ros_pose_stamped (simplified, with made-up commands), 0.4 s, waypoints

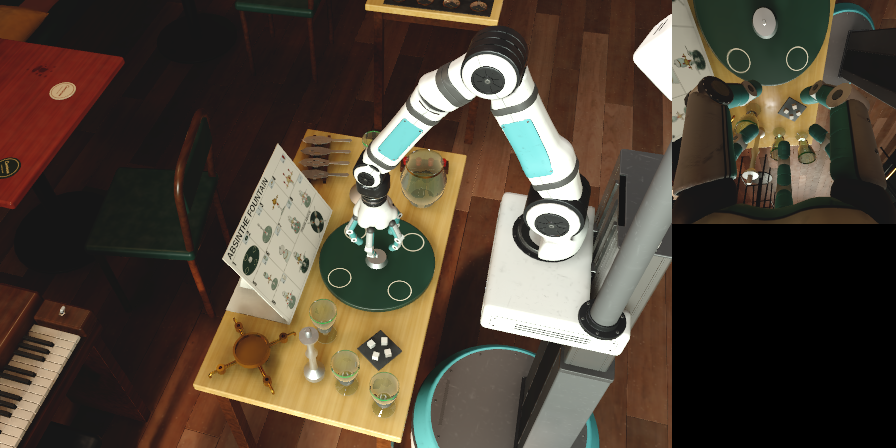R 443 -30 283, -5 2 -100, -56 82 4, 76, tips 0 -53 147, 41 -13 147, 25 34 147, -25 35 147, -41 -13 147. Base. Camera 204 952 1609, 21 -59 -78, -96 -27 -5
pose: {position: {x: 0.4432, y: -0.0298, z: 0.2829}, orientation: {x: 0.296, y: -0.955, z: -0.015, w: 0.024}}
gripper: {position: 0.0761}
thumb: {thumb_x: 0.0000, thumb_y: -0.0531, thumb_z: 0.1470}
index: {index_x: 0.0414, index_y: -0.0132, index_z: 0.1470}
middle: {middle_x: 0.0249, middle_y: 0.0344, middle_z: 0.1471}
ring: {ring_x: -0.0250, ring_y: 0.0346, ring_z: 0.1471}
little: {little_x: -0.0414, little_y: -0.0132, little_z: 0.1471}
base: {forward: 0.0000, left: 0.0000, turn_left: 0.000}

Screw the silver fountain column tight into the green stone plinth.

pose: {position: {x: 0.4885, y: 0.0821, z: 0.2811}, orientation: {x: 0.377, y: -0.926, z: -0.014, w: 0.015}}
gripper: {position: 0.0581}
thumb: {thumb_x: 0.0000, thumb_y: -0.0429, thumb_z: 0.1461}
index: {index_x: 0.0314, index_y: -0.0103, index_z: 0.1450}
middle: {middle_x: 0.0194, middle_y: 0.0260, middle_z: 0.1451}
ring: {ring_x: -0.0194, ring_y: 0.0263, ring_z: 0.1450}
little: {little_x: -0.0314, little_y: -0.0103, little_z: 0.1450}
base: {forward: -0.0002, left: -0.0002, turn_left: 0.000}
